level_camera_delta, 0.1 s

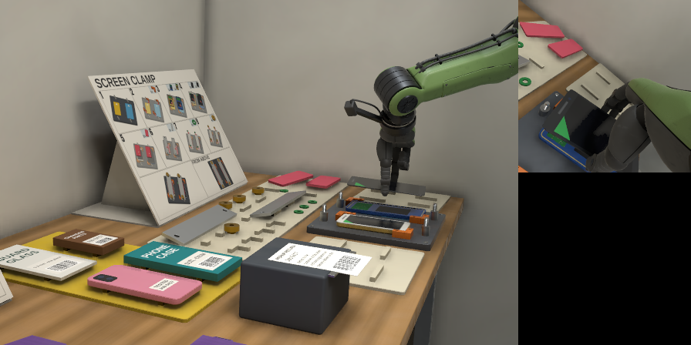R 264 272 1259, 1 100 4, 29 -4 96, 68, tips 15 6 124, 24 89 126, 6 89 125, -10 42 56. Base. Camera 345, 1 20 98, 100 -4 0

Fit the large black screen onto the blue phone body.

R494508496498502498485t500512500i499495500m500496500r500500500
